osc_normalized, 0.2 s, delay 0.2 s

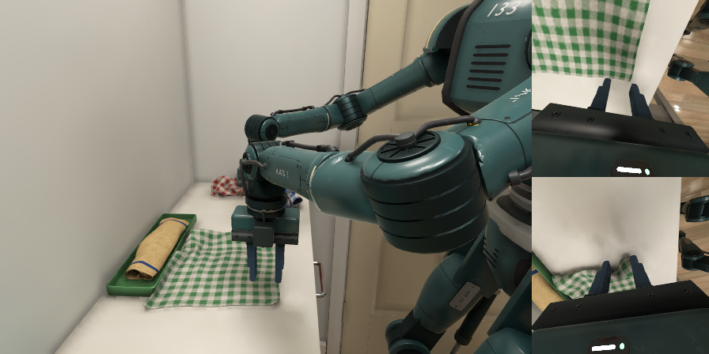R 501 -136 843, 0 -1 -100, -100 1 0, 34. L 462 120 842, 1 1 -100, -100 0 -1, 34. Base. Camera 397 663 1208, 11 -94 -32, -99 -12 0

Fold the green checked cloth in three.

[-0.009, 0.010, -0.013, 0.000, 0.000, 0.000, 0.37, 0.004, 0.002, -0.014, 0.000, 0.000, 0.000, 0.39, 0.000, 0.000, 0.000]
